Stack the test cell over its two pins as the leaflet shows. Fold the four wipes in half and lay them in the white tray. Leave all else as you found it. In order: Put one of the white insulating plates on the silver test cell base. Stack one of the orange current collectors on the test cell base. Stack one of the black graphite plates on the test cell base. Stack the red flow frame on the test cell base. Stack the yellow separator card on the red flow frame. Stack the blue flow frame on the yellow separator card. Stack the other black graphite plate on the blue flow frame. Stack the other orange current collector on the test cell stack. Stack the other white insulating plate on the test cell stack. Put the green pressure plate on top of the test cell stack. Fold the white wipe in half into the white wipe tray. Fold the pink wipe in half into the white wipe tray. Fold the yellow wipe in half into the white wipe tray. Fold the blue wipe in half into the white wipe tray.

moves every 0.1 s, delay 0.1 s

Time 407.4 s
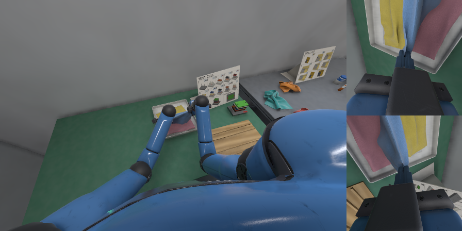C554 R533672383487591540472458586002e548651286 L488676368487591540528542414004e466640272 E483554

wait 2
L500499500
R500499501 L500498501
R499498504 L499496504
R498496508 L497494506
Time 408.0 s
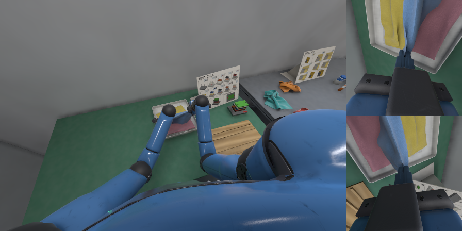C554 R532672383487591540472458586002e548651286 L488675369487591540528542414004e467640273 E483554

R497495511 L496491509
R496495513 L496490511
R496496515 L495492513
R496498515 L495495513
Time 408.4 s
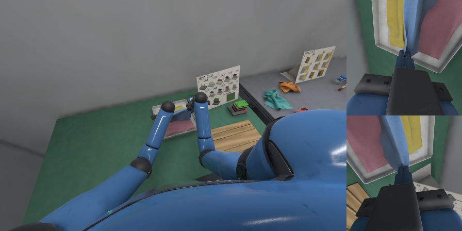C554 R531670388487591540472458586002e547649291 L487672373487591540528542414004e467638276 E483554

R495500515 L495498514
R496502514 L495500515
R497503511 L496502513
R498504507 L497503509
